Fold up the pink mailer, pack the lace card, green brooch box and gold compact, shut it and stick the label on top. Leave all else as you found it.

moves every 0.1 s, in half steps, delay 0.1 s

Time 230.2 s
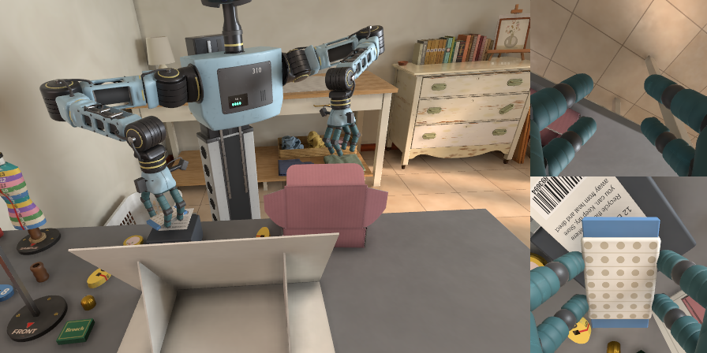C528 R434611417499600499580500439047t518470630i519533631m481532631r481470631e367544452 L557602484506599490585500553035t518525631i519474631m481475631r481526631e593530552

R636508552496462501500
R636508552496462499500
R636508552496464499500e606542403
R636508552498464498500
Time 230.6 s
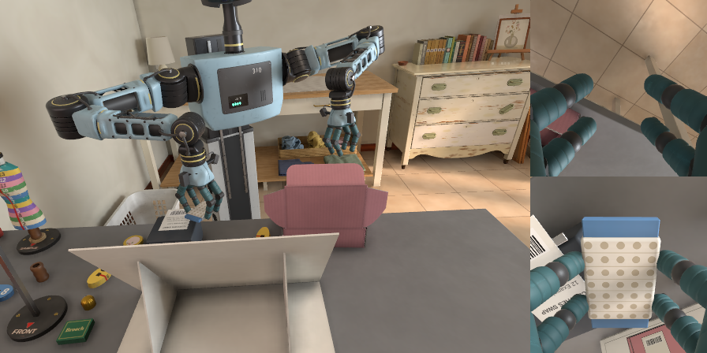C528 R453613424498600497589500455047t518470630i519533631m481532631r481470631e377549440 L557602484506599491585500553035t518525631i519474631m481475631r481526631e593530552

R636510552498464500500
R636510552496462501500
R635510550496464501500
R637510546496466499500
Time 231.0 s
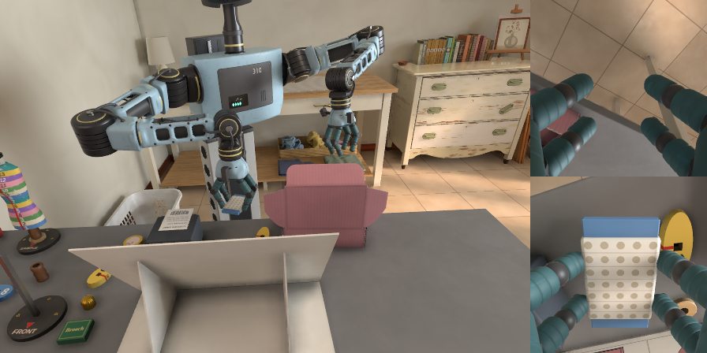C528 R478615433498600495597500476047t518470630i519533631m481532631r481470631e403558424 L557602484506599491585500553035t518525631i519474631m481475631r481526631e593530552

R637510535498470498500
R639510525498476498500e648514485
R638512511498484498500
R640514500498490498500
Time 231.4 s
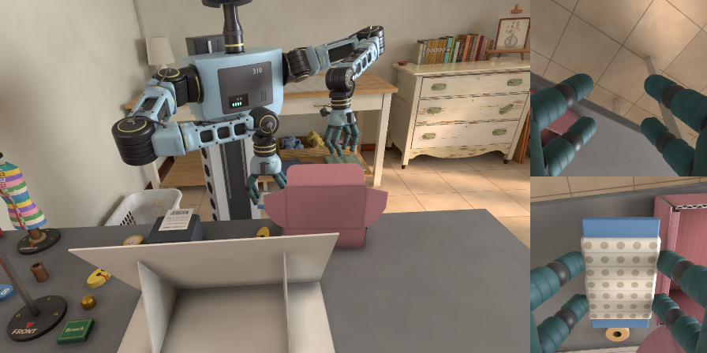C528 R497616438499600494599501489047t518470630i519533631m481532631r481470631e421561421 L557602484506599491585500553035t518525631i519474631m481475631r481526631e593530552

R641514490
R633514483500498498500
R595510486
R553506490
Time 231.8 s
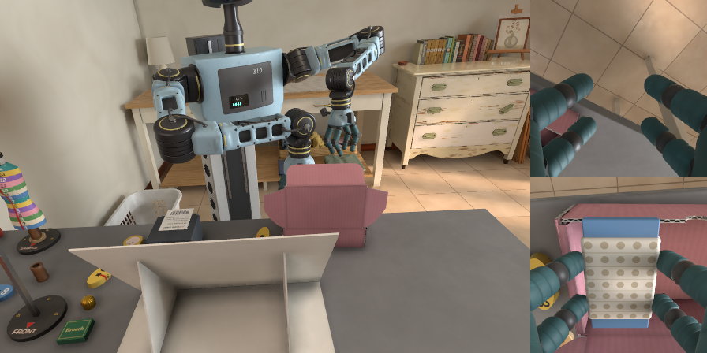C528 R519619437498600493600501493047t518470630i519533631m481532631r481470631e443562423 L557602484506599491585500553035t518525631i519474631m481475631r481526631e593530552

hold
hold
hold
hold
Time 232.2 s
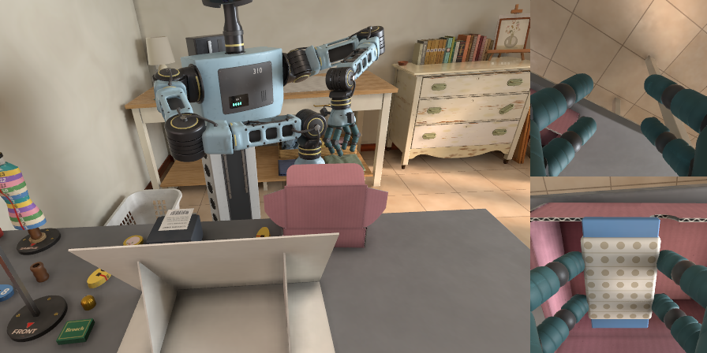C528 R524619436499600493600500493047t518470630i519533631m481532631r481470631e449562425 L557602484506599490585500553035t518525631i519474631m481475631r481526631e593530552

R495520485
R493544473
R491570471
R492586481
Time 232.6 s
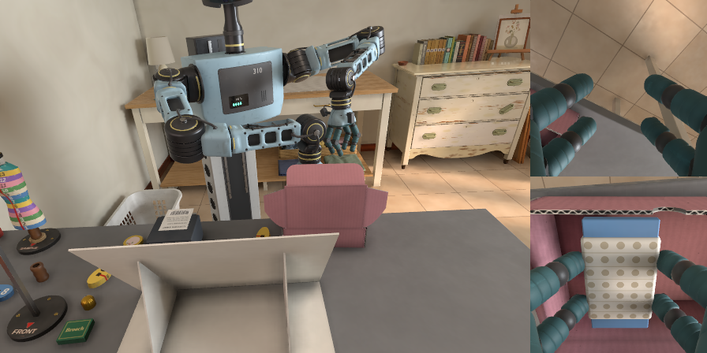C528 R524625433499600493600500492047t518470630i519533631m481532631r481470631e448564425 L557602484506599490585500553035t518525631i519474631m481475631r481526631e593530552

R494582491
R497568496e504522509
R498542498
hold
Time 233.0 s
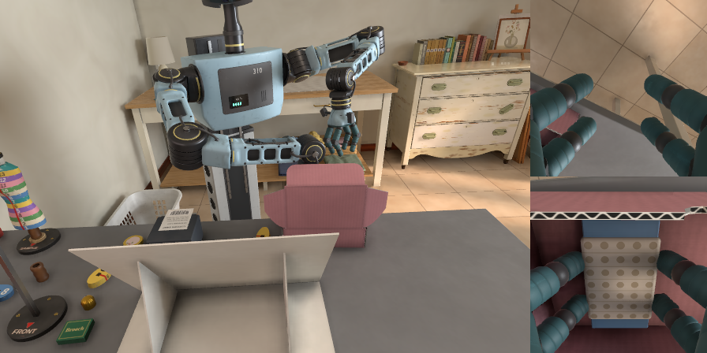C528 R523636432499600493600500493047t518470630i519533631m481532631r481470631e448568426 L557602484506599490585500553035t518525631i519474631m481475631r481526631e593530552

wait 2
R498500500
hold
Rt500505500i500491499m500491499r500508499
Rt500499500i500499500m500499500r500499500
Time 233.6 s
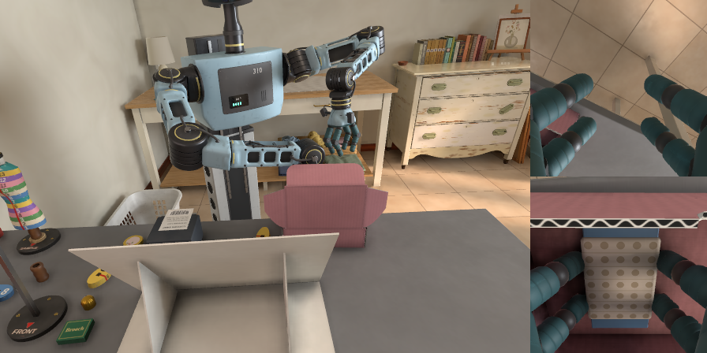C528 R523638432499600493600500493047t518470630i519533631m481532631r481470631e449569427 L557602484506599490585500553035t518525631i519474631m481475631r481526631e593530552

Rt500498500i500502500m500502500r500498500
Rt500496500i500504500m500504500r500496500
Rt500489500i500511500m500511500r500490500
Rt500488500i500512500m500512500r500489500
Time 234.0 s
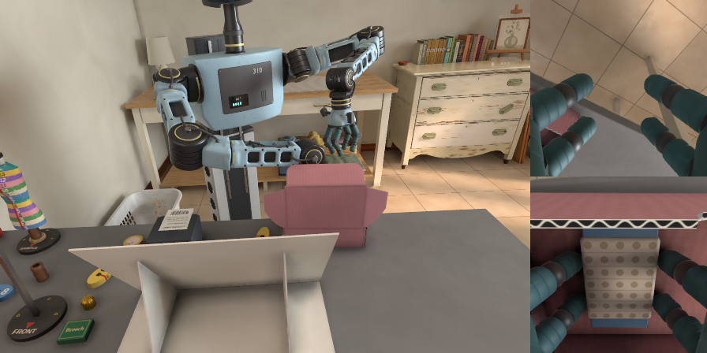C528 R523638432499600493600500493053t518467631i519536631m481535631r481466631e449569427 L557602484506599490585500553035t518525631i519474631m481475631r481526631e593530552

Rt500491500i500507500m500507500
Rt500497500i500502500
Rr500498500
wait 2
R498498500
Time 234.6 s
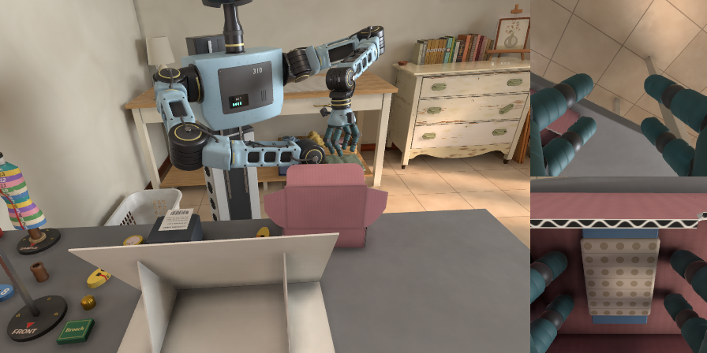C528 R523638432499600493600500493071t518457631i519544631m481544631r481456631e449569427 L557602484506599490585500553035t518525631i519474631m481475631r481526631e593530552

R498486502
R498466502
R496438509
R494412521
R477402531
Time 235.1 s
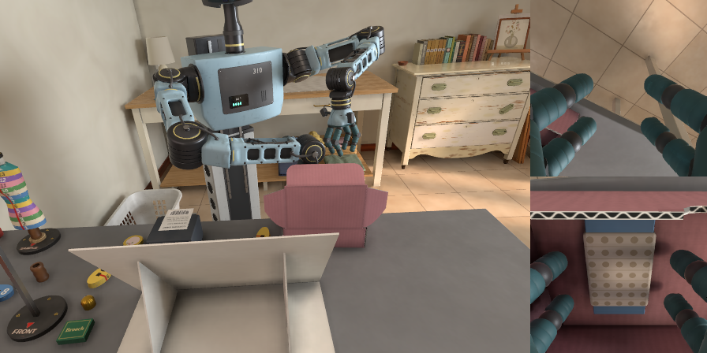C528 R523632432500600493600500493071t518457631i519544631m481544631r481456631e448566425 L557602484506599490585500553035t518525631i519474631m481475631r481526631e593530552

R450412538
R417434534
R387458529
R367476517e383484481
